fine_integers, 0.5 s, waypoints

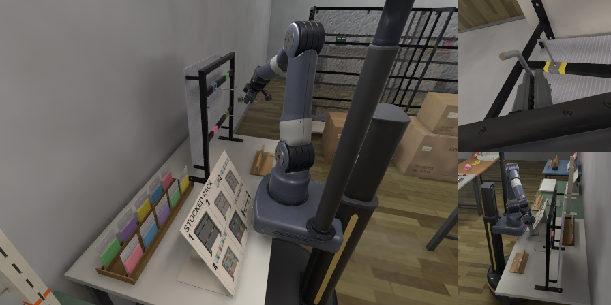R 339 -429 350, 41 -53 -75, 13 84 -52, 4. Base. Camera 87 706 749, 25 -81 -53, -95 -30 1
33930,-42913,34994,36,25855,-7774,362,0,0,0

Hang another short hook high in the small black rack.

40390,-46920,46800,-1077,22589,-5241,0,-1,-2,0
